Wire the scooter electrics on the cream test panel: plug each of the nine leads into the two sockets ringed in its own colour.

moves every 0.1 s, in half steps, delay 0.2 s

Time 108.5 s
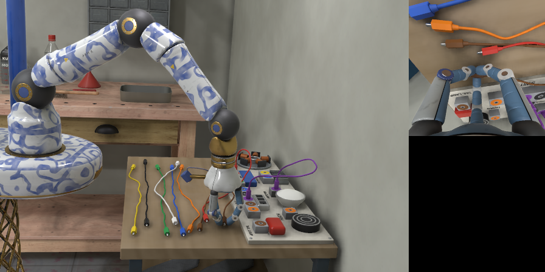C516 R517638545503600503553496585007t500490644i507502643m485509647e459526572

Rt500499500i501500500m499500500
R498502499500500500500t500499500i501501500
Rt500498500i501502500m498501500
Rt500497500i502502500m497501500
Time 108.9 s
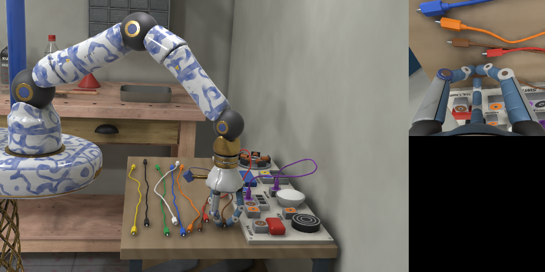C516 R517638544500600501549499587010t500489645i509501643m484510647e459527573

Rt500493500i506505501m494502500
Rt500488501i511509502m492503500
Rt500488502i509508503m492503500
Rt500494501i507505502m494503500
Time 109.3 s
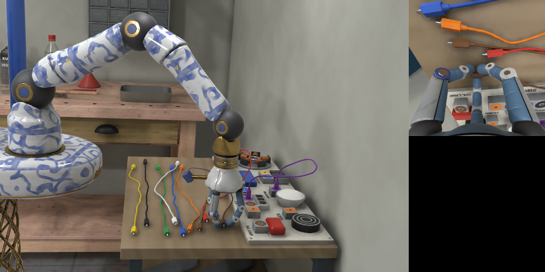C516 R517638544500600501549499587021t500482645i514506644m481511646e459527573

Rt500499501i503503502
hold
Rt500499500m500501500
Rt500504499i495497498m506497499
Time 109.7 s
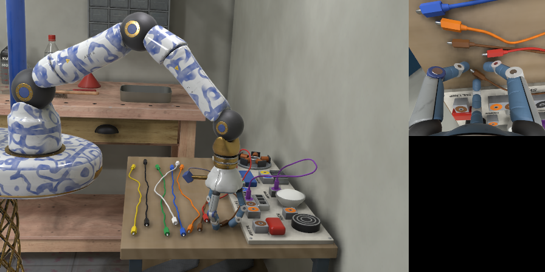C516 R517638544500600501549499587034t500476646i520511646m475514646e459527573

Rt500508497i490494495m511494496
Rt500510496i487493493m514492494
Rt500497501i505503502m499500501
R500492500
R502486501500498500500i511507505m492504504
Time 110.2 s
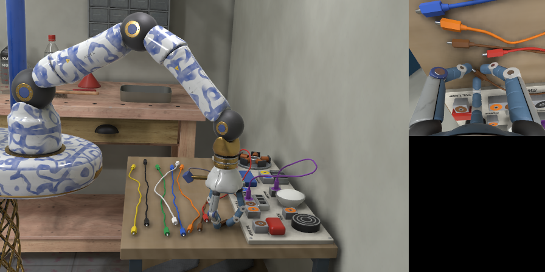C516 R517639544500600501549499587014t500484643i511506642m486508642e459527573

R502480501497494501500i505503502m497502502
R502480504494488501500t500502501i498499501m501500501
R505484508492478502500t500504500i495497500m504498500
R505490510486468503500t500501500i498499499m501500500
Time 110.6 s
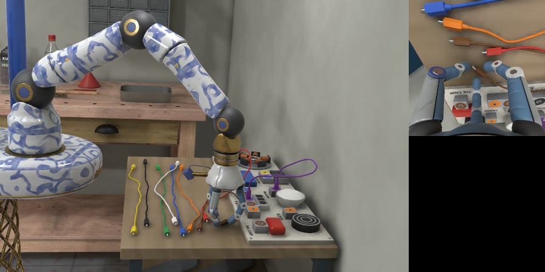C516 R517635544500600500547500589032t500477646i521512647m479512646e458525574

R506494513486464503500t500504498i494496497m506497498
R506496513486464503500t500502500i499499500m502499500
R507496511486466503500t500503499i496498499m504498499
R505494510486466503500t500505498i493496497m507496497
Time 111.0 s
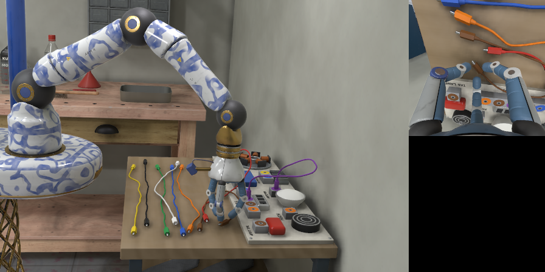C516 R518633546499600491524509597023t500480646i516509646m483510646e458524579

R504494509488472504500t500500501i501501501m499500501
R503496507492480502500
R502498504496490500500t500497502m496502502
hold
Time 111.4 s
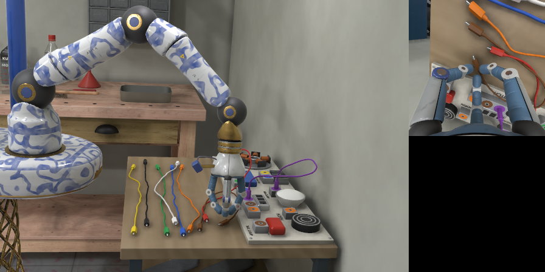C516 R519632548500598481502519598016t500483646i513508645m486508645e458524583

hold
hold
hold
R500500500500508500500
R503500499500518500500
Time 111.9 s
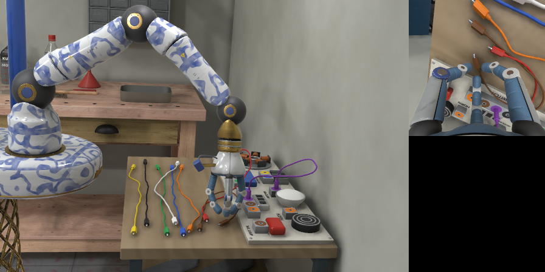C516 R520632548500598480499520598022t500481647i516510647m484509647e458523583

R506500499500526500500
R506500499500534500500
R507500500500536500500
R507500500500536500500
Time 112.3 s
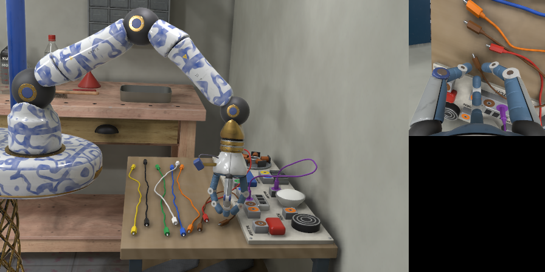C516 R520632548497598480518520596022t500481647i516510647m483509647e460526584

R506500499500538500500
R507500500500538500500
R507500500500538500500
R507500500500536500500
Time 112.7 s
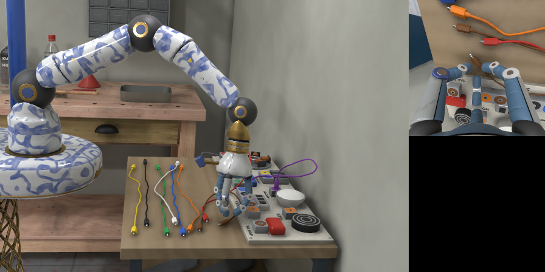C516 R522632548491598482544520587022t500481647i516510647m483509647e462530585

R504500498500528500500e510520504
R504498498500520500500
R502500501500510500500
R500500500500504500500
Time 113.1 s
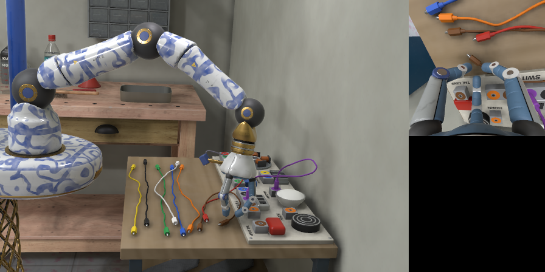C516 R523632548487598485562520576022t500481647i516510647m483509647e464534585

hold
hold
hold
R490512496
R482522496500502500500
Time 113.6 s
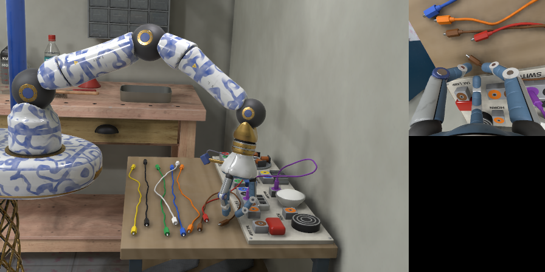C516 R523632548487598485563520575022t500481647i516510647m483509647e464535585

R486526496
R493522496
R495514492
R495510492
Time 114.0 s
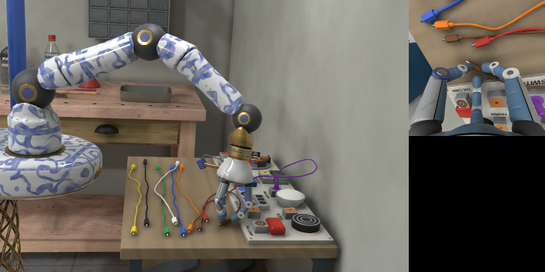C516 R520637547486598485564520574022t500481646i516510647m483509647e465535585

R494510491
R491510492t500499502i497498500m503499500
R493512493498500503500t500501502i495497500m504498500
R496512495493500507500t500498501m504498500
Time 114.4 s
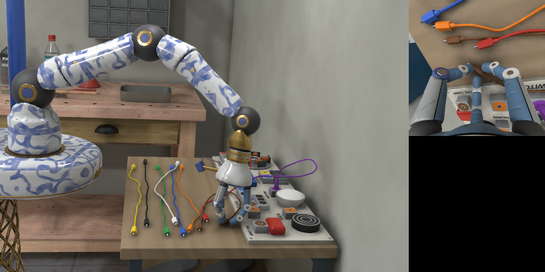C516 R519637546486598485564521574020t500484645i516510647m484509647e464535584

R498510496489500510500i499500500m504497500
R496510495490500508500m504497500
R496504495491500506500t500505498i495498498m504498498
R496494495494500506500t500514494i484491491m514493491
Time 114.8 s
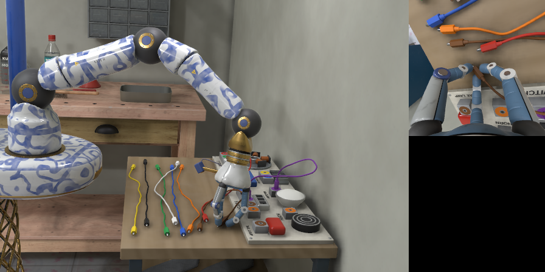C516 R518638545482596479563528573015t500482647i513507646m488506646e466538586

R497478498t500521489i475486483m522488483
R498466499t500519489i474485480m525487481
R500474500t500517491
Ri475486481m524489483
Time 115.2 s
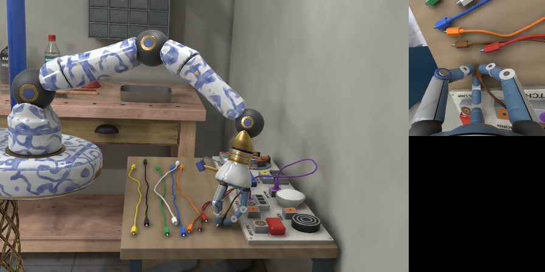C516 R517635544479595476562532572007t500488644i510506645m490504644e465537587

hold
Rm524490483
hold
hold
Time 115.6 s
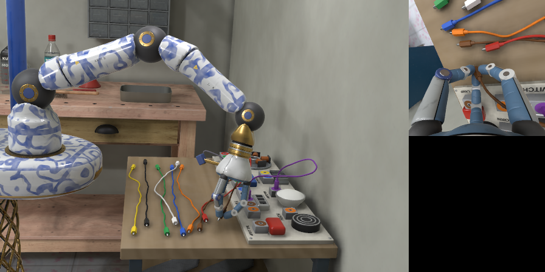C516 R518633544479595476562532572007t500488645i510506645m491503644e465536587

R504496498502502497500
R509490494507502493500
R517482487514500485500
R525476483521500478500
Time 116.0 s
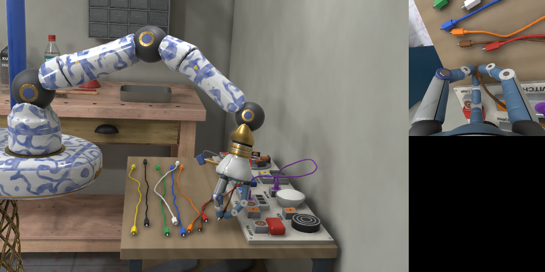C516 R518632544480595478563530572007t500488645i510506645m491504644e465535586

R530470478526502474500i474487481m524491484
R534470476527502472500
R537476478527502472500
R539482479527502472500
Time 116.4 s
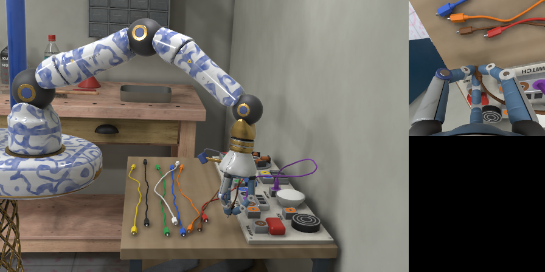C516 R524627540496600493567508574006t500488645i510506645m491504644e461529575

R543486480527504472500
R545492481529504473500
R540500485526502474500
R533506488521500478500i474486480m525492483
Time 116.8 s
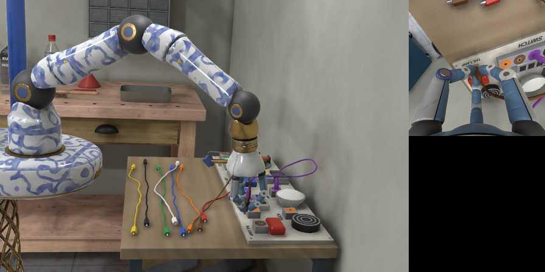C516 R534623536516598512567480571006t500488644i510506645m491504644e458530562

R521508492514500485500
R512512496507502493500e503514488
Re503506499
R500502500501500498500
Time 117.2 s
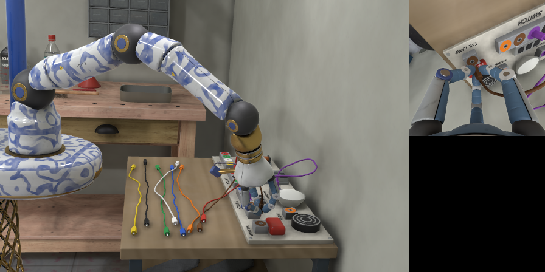C516 R541624534529592525564462567006t500488644i510506645m491505644e458534555

hold
R500500500
Rt500515491i473487480
hold
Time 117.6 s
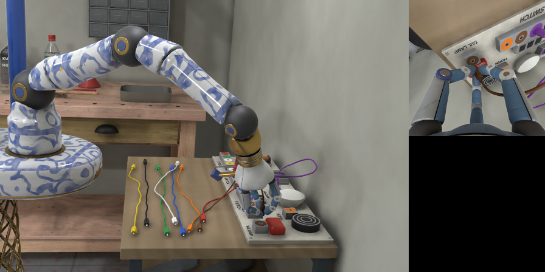C516 R541625534530592526563461567006t500488644i510506645m491505644e457535554

hold
R494508501499500506500
R493516500495500511500i473487479m525493483
R499516502
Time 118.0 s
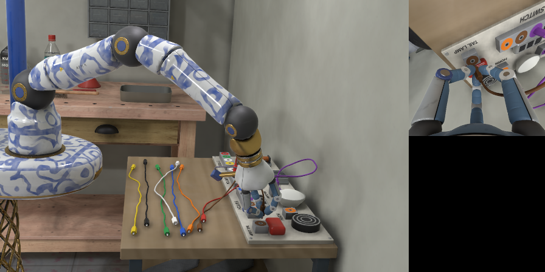C516 R540625534529592525564462567006t500488644i510507645m491505644e458535555

R504512500498500503500
R503508499
R500508500
R500510500
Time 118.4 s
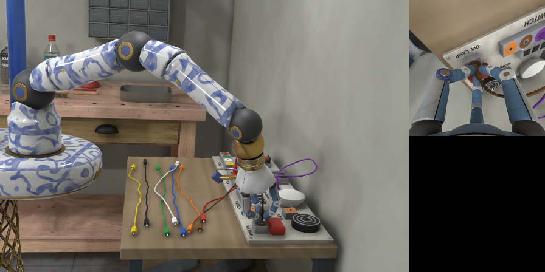C516 R541628534525594523565466567006t500489644i509507645m491505644e460538556

R500514500
hold
Rt500513493m525492484
hold
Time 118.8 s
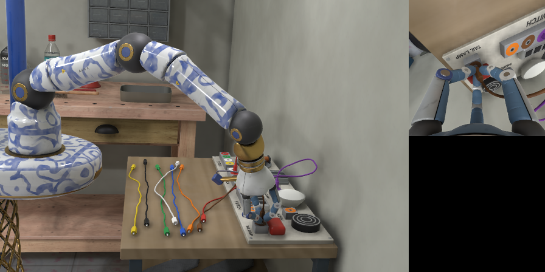C516 R541629534525594523565466567006t500490644i509508645m491506644e460539556

hold
R502514501t499519488i466481468m533487474
R502520501t499521486i465480465m535486471
R501524503t499521486i464479465
R500526504t499520487i466480467m536486470
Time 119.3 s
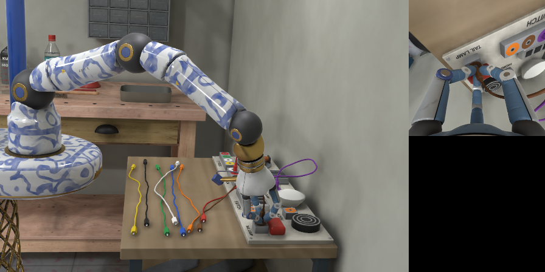C516 R541629534526594523565466567006t500490643i509508645m491506644e460539555

R498524503t500522485i469478471m532481471
R499524502
hold
R501520503
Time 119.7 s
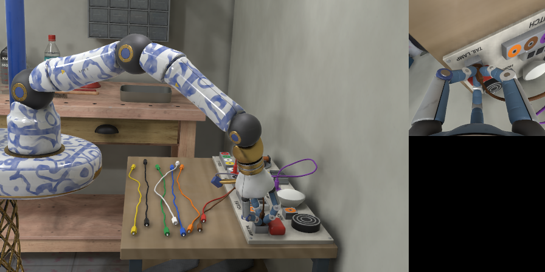C516 R541631534526594523565465567005t500491642i508509644m490506644e460539555

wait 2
R501512503
R499504502t500516490i475482480m526485480
R497502501t500506497i490493495m510495495
Rt500500499i500501500m500501500
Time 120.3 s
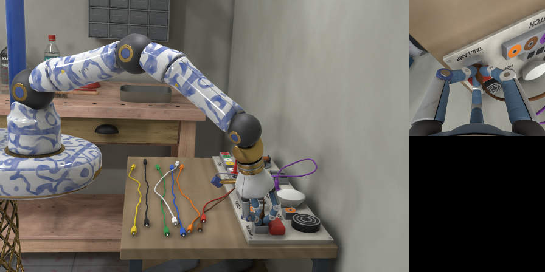C516 R541631534525594523565466568005t500491642i508509644m490505644e460539555

Rt500500499i501501500m500501500
R500506500t500500499m500500499
hold
R500500500i499499499
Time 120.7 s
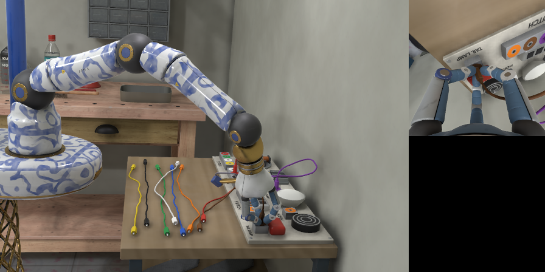C516 R540631534525594523565466568010t500490642i510511645m488507646e460539555

R502490501
R503478502t500496503i498494498m504498498
R501480503t500508496i484486489m518490489
Rt500520488i472481477m529484477
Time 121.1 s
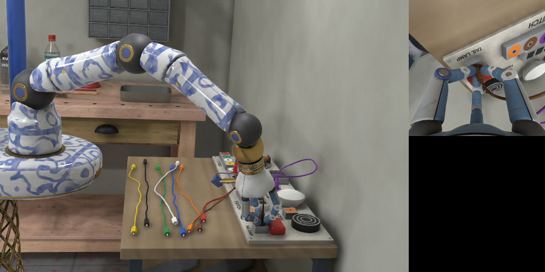C516 R541629534525594523566466567011t500489643i510510645m488506645e460538556

Rt500526482i469482472m531483473
Ri470484474m529485475
hold
hold
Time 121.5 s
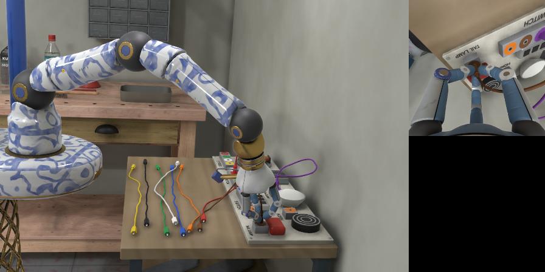C516 R540628534525594523566466567006t500488643i508506644m490504643e460538556

R500500500m529484475
R502502501
R503508499
R503512499
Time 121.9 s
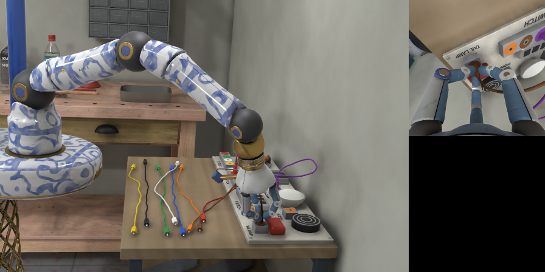C516 R541628534525594523565466567005t500489643i508507644m490504644e460538556

R501516503
R500520504
R499520502
R498520499
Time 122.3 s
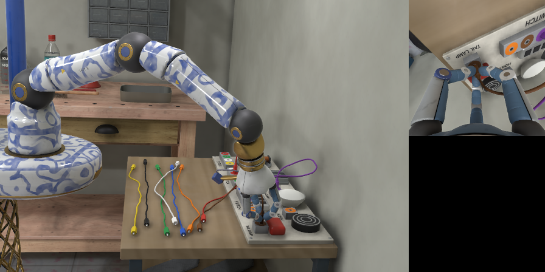C516 R541629534526594523565466567005t500490642i508508644m490505644e460538555

R500520500t500520487i471480473m531483473
R502520501
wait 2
R502510501
R499504502t500516491i477484481m525486481
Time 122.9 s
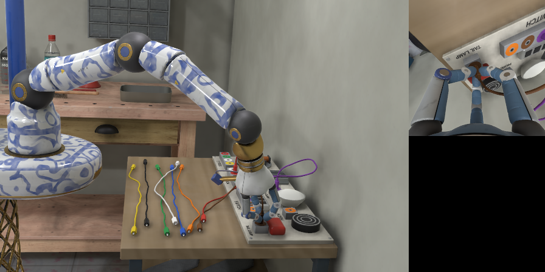C516 R541629534526594523565465568005t500491641i508508643m490505644e460538555

R499504502t500506497i491494495m509495495
R500504500t500500499i500501500m500501500
Rt500500499i500501500m500501500
Rt500499499i500501500m499501500
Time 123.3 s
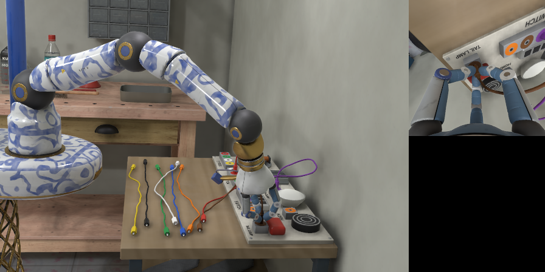C516 R541628534525594523565466567008t500489643i509508644m489505644e460538555

Ri500500499
Rm500500499
R498494499
R495484497t500498500i502501499m499501499
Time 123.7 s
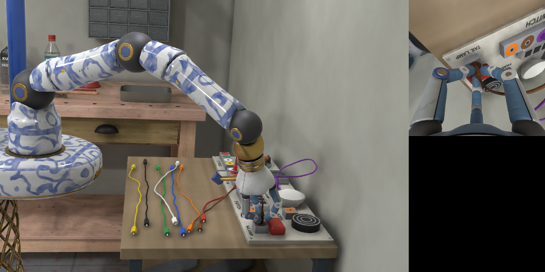C516 R541629534525594523565466567011t500488642i510510644m488506644e460538555

R487472487t500487503i512505501m490507501
R479460477t500486504i516506502m486509502
R471446468i513504502m488507502
R466438464t500494502i506502502m494503502e477462495
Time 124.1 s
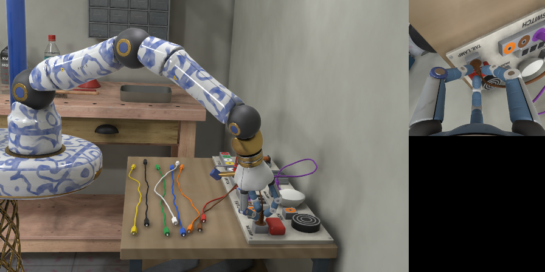C516 R538623532525594523565466567029t500478644i519513645m480511645e457534555

R464430471499496502500i502500501m499501501
R465426485496492502500
R463440510490486505500
R463460533486478508500
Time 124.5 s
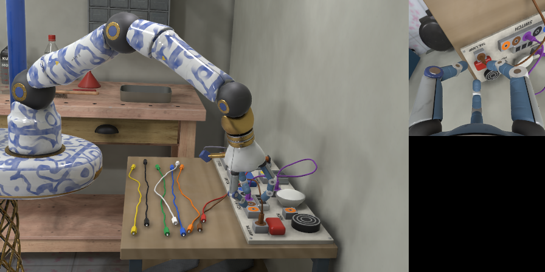C516 R530609526524594523564467570042t500472646i525515646m475515647e451524555

R461480551483472508500
R459492559480468509500t500502500i498499500m502499500
R458498561480468509500t500507500i493496500m507496500
R459504562479468511500t500502500i496498499m504498499
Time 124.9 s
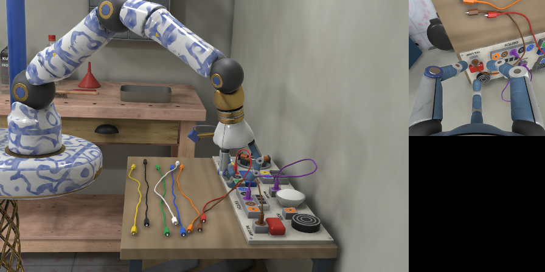C516 R521603535516598514550480584041t500472646i525514646m475514647e446513564

R465518553479468511500t500512495i484490492m517490492
R470532545480468509500t500503500i498499500m503498500
R477550537480468509500i499500502m501499502
R481562531480468509500t500499503i503502504
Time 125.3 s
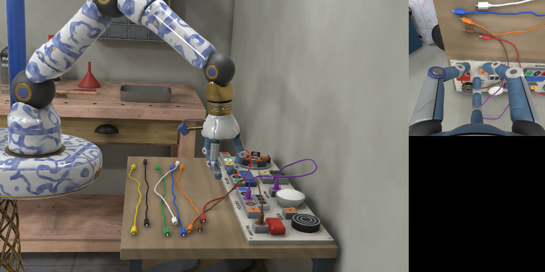C516 R513607546508600502529496596017t500482644i514508643m487508643e443507574

R484568525480468509500t500506498i493496497m508495497
R485566524479470508500t500519491i477486486m524486485
R486566522481474507500t500503499i497498499m504498498
R488560519485478505500t500494503i507504504m491505504
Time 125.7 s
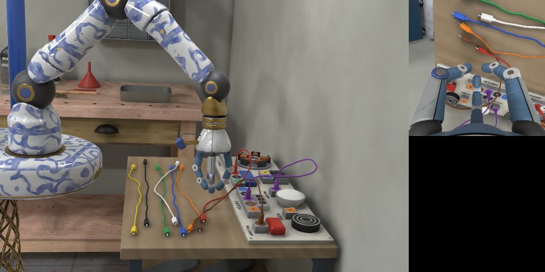C516 R509621552503599487505512599006t500487643i509505642m492504642e447510581

R491546511491484504500m489507506e519520526
R494528506494492501500
R499512502t500498501
R500504500
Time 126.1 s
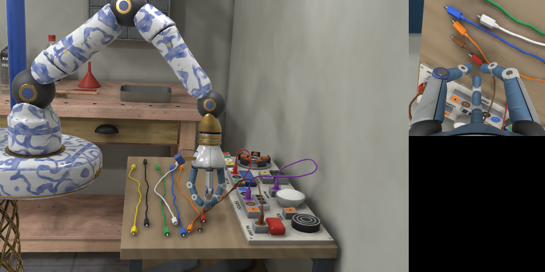C516 R507632554502598480493520598020t500482646i515509646m484509646e451514586

R500500500
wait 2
R498502496494504501500
R498504492487508502500
R496506488478512501500
